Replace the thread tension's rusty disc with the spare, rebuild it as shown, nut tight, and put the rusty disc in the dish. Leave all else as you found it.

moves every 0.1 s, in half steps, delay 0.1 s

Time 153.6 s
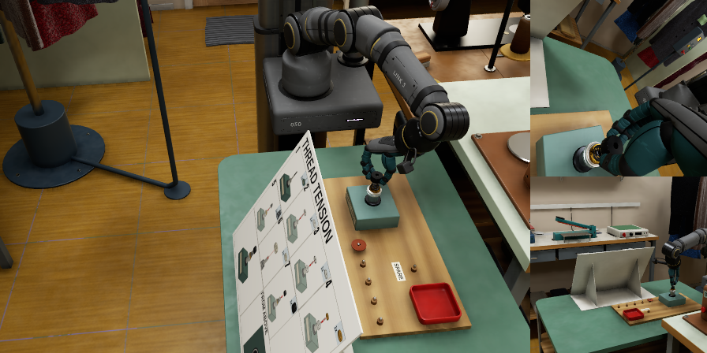C542 R551679448500600500435500576017t512523604i520553606m505553605e543627503

hold
R499498501499498499500t500512497i499493498m500496499
R500500500499494499500t500505499i500497499m500498499
R500498500499486499500t500499500i500501500m500501500
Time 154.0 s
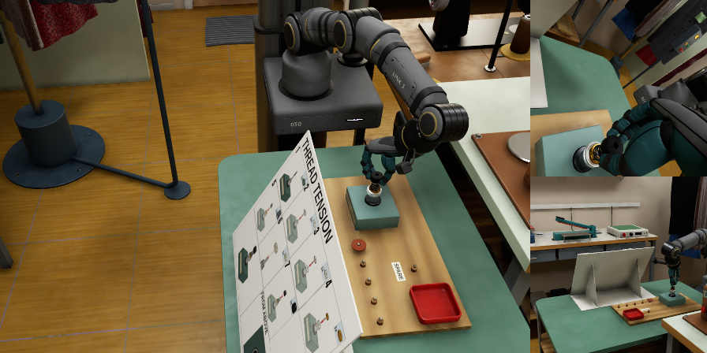C542 R551679448500600500436500577017t512523604i520553606m505553605e543627503

R500498500499472499500t500499500i500501500m500501500
R500498500499436499500t500498500i499502500m500502500
R500498500497398500500t500498500i499502500m500502500
R497498500499370501500t500496500i499505500m500505500
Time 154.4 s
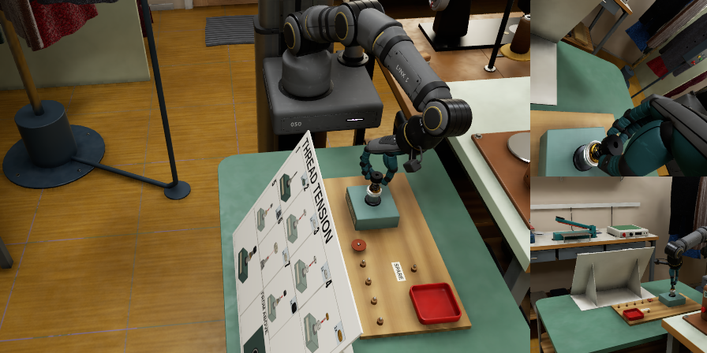C542 R551679448501600500422501563022t512521604i520556606m505556605e544624505

R497498500499356501500t500497500i500506499m500505500e481398584
R497498500500350503500
R499498501499346501500i500502500m501501500
R501496501499346501500m501500500
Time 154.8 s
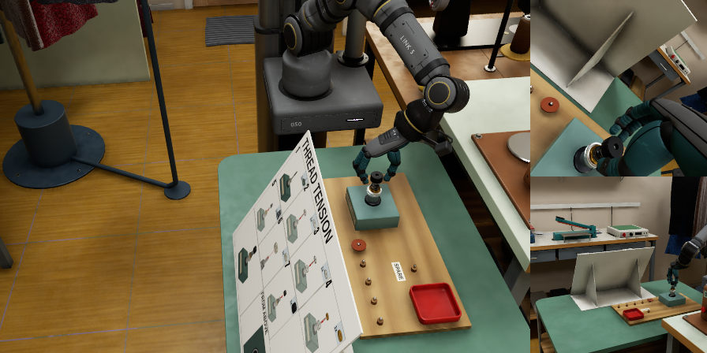C542 R551679448501600500400501493030t512518604i520561605m505561605e543609517

R501498501499348501500i500499500
R500498503499348501500
R500498503500350500500
R500498503500360500500
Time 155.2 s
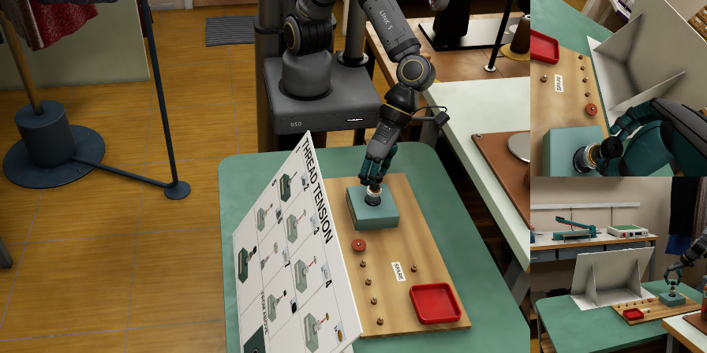C542 R551679448500600500438500422030t512518604i520561605m506560605e534597531

R499498501499374499500e446480537
R499498499499386499500
R496498496496396499500
R494496494496404499500e428506486
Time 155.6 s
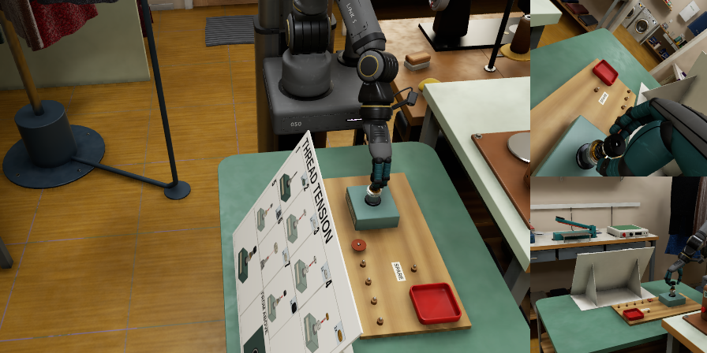C542 R551679449500600502503502400030t512518604i520561605m506560605e526593538

R496496493497406497500
R497494494498394496500
R500490494498380496500
R498486493496400493500
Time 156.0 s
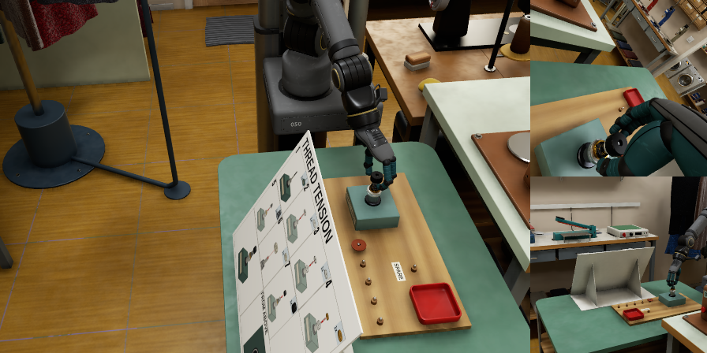C542 R551680449497600502554503416030t512518604i520561605m506560605e514595534

hold
hold
hold
hold
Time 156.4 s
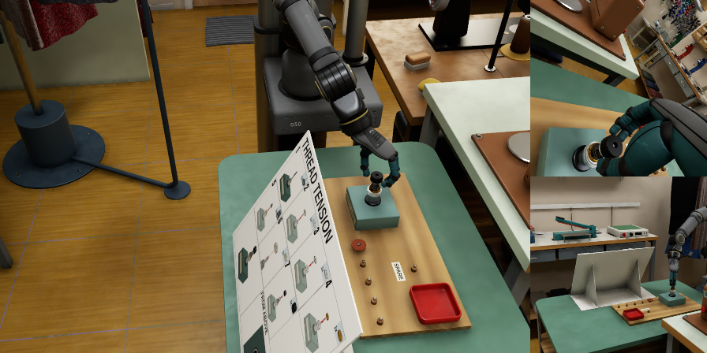C542 R551679448500600499580500439030t512518604i520561605m506560605e499601528

hold
R499500499503502500500t501502500i500498500m500498500
R500500500503504500500t501505500i500496500m500495500
R501500499503506500500i500496500
